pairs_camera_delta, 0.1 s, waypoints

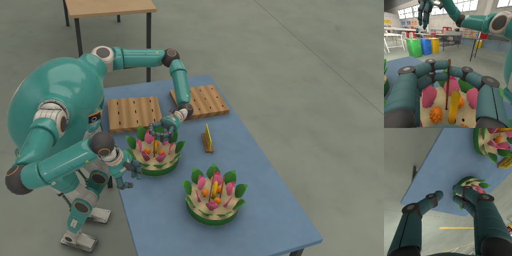R -202 177 1335, 26 56 79, 44 -79 42, 17, tips 0 -18 146, 12 16 146, -12 17 146. L -157 36 1641, -55 50 -67, -83 -41 37, 0, tips 0 10 129, 12 -6 131, -12 -7 130. Base. Camera 2024, 8 -76 -65

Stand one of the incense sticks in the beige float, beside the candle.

R: position x=+0 y=-1 z=+1 grip=-1 thumb thumb_x=+0 thumb_y=+1 thumb_z=+0 index index_x=+0 index_y=-1 index_z=+0 middle middle_x=+0 middle_y=+0 middle_z=+1 | L: position x=-1 y=+7 z=+6 rotation rx=-0.1 ry=-0.7 rz=-0.6 thumb thumb_x=+0 thumb_y=+1 thumb_z=+0 index index_x=+0 index_y=-1 index_z=+0 middle middle_x=+0 middle_y=-1 middle_z=+0 | base forward=+0 left=+0 turn_left=+0.0
